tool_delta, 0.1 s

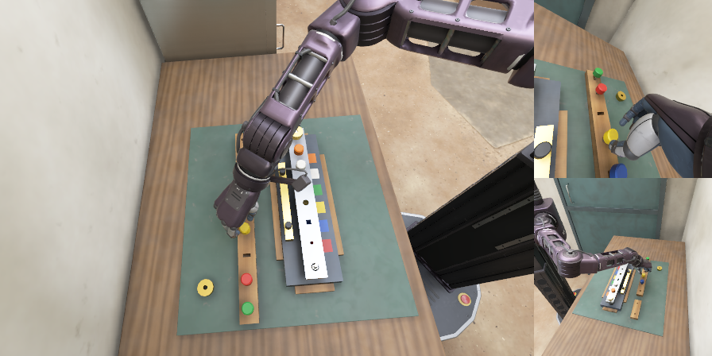R -65 528 170, 0 100 0, -66 0 -75, 15, tips 12 20 104, 13 59 105, 5 37 62, -8 34 55, -18 33 50. Base. Camera 599, -3 89 46, 100 3 0

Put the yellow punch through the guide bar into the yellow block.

R500499499500500500501t500500500i500500500m500500499r500500500l500500499 B500500500
